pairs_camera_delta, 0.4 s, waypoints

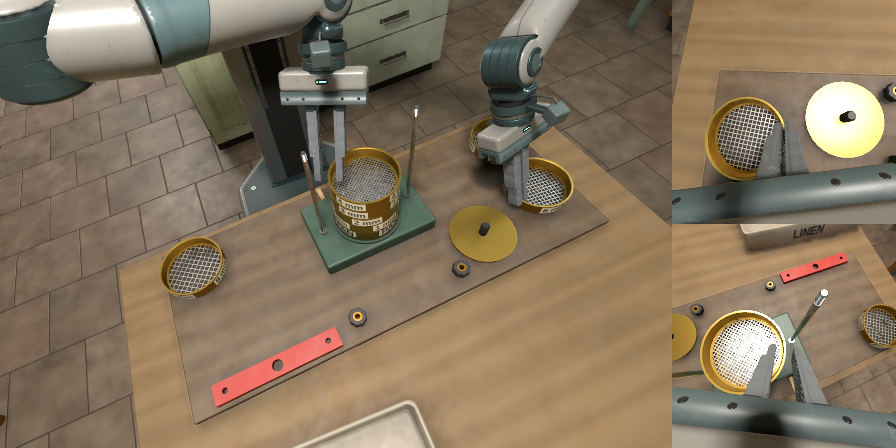R -11 -88 617, 4 85 52, -99 -4 14, 26. L 353 -53 701, 33 75 57, -81 54 -23, 4. Base. Camera 644, -10 -53 -84

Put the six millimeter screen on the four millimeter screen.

R: position x=-14 y=-7 z=-16 rotation rx=+0.3 ry=-0.5 rz=-0.9 | L: position x=-12 y=-5 z=-25 rotation rx=+0.3 ry=+1.0 rz=+1.8 grip=-4 | base forward=+0 left=+0 turn_left=+0.0
